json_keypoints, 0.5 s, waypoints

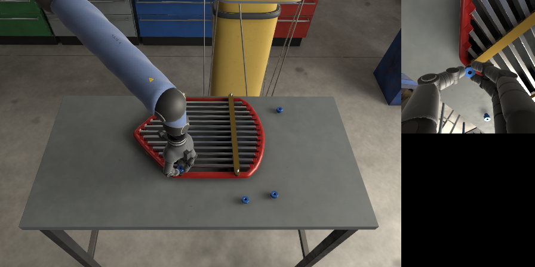R 723 -299 919, 0 0 -100, -72 69 0, 10, tips 0 -17 175, 15 16 177, -15 16 177. Base. Camera 1266 -232 1881, -59 1 -81, -1 100 1
{"arm": {"points": [722.5, -298.8, 1039.0, 733.9, -309.8, 919.1, 711.8, -288.8, 918.9], "thumb": [0.0, -16.9, 175.5], "index": [15.2, 16.0, 177.0], "middle": [-15.2, 16.3, 177.2]}, "base": [0.0, 0.0, 0.000]}

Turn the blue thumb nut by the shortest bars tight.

{"arm": {"points": [718.5, -299.0, 1039.2, 717.4, -309.4, 919.3, 720.6, -289.7, 919.2], "thumb": [0.0, 3.2, 165.5], "index": [15.2, 1.8, 170.9], "middle": [-15.2, 1.3, 171.1]}}
